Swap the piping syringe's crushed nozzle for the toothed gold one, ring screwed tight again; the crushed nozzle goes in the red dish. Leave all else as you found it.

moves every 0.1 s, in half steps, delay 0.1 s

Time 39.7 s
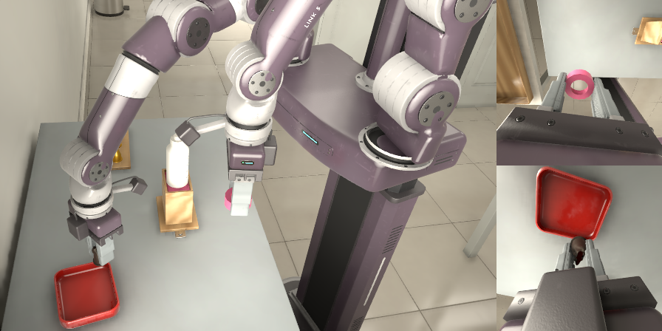C536 R445676404501600501425500566023e478573443 L507624396500600500493500600042e545510408

R497514495
hold
hold
hold
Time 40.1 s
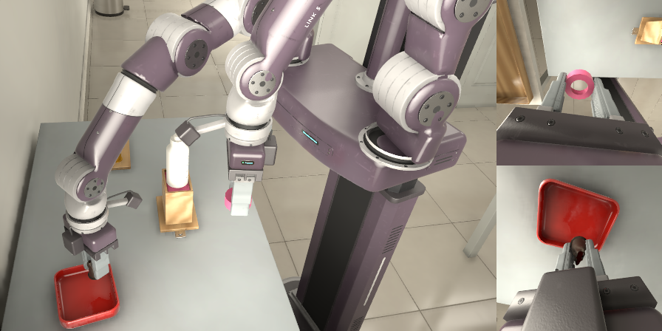C536 R443681401500600500424500565023e478579442 L507624396500600500493500600042e545510408

R492508491
R486520483
R490536487
R497546495
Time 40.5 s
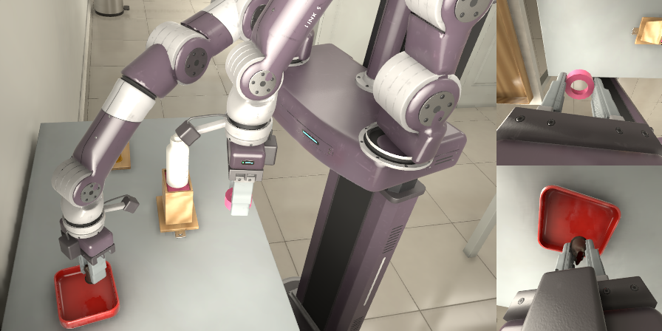C536 R442683399500600500424500565023e478584442 L507624396500600500493500600042e545510408

R502540501
R503526503
R502510501
R502502501
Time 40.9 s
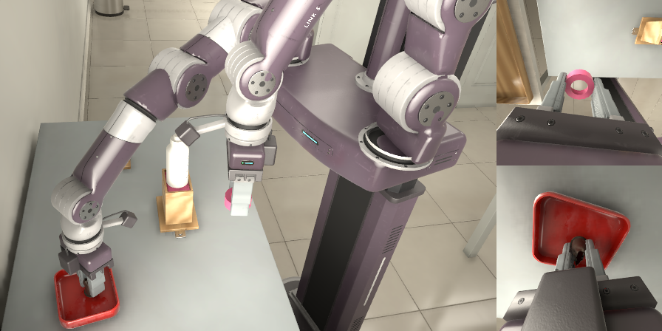C536 R441691398500600500424500565023e478595443 L507624396500600500493500600042e545510408

R503502503
hold
hold
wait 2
R500498503500500500527
